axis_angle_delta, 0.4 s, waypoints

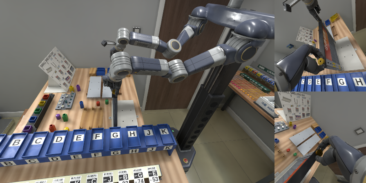R 645 -125 1189, -1 0 -100, 31 -95 0, 20, tips 15 29 124, 24 64 125, 6 65 125, -10 43 56, -22 42 51. L 647 192 1189, 0 0 -100, -30 95 0, 20, tips 15 -28 124, 24 -63 125, 7 -64 125, -11 -43 56, -22 -42 51. Base. Camera 657 729 1610, -18 -77 -61, -98 15 10

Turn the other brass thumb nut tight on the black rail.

right position: 0.2 -0.1 0.0; rotation: -0.02 -0.03 -1.00 17.5; gripper: 0.5; thumb: 0.3 1.3 -0.4; index: -0.1 -0.7 -0.3; middle: 0.0 -0.6 -0.2; ring: 0.0 0.1 0.0; little: 0.1 -0.1 0.1
left position: 0.0 0.1 0.1; rotation: 0.00 0.01 -1.00 17.4; gripper: 0.5; thumb: 0.0 -1.2 -0.3; index: -0.1 0.6 -0.2; middle: -0.1 0.5 -0.2; ring: 0.0 0.0 0.0; little: 0.1 0.1 0.1
base: 0.0 0.0 0.0
